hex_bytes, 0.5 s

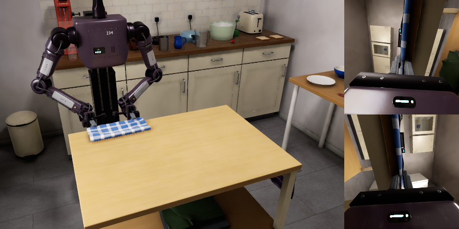R -395 776 1326, 45 -18 -87, -7 -98 17, 11. L -203 776 1404, 28 -19 -94, 7 98 -18, 12. Base. Camera 1597, 0 47 88, 100 0 0

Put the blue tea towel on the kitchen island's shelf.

8048018097ED800804F2A7FD7FB80A812801806F42800800800
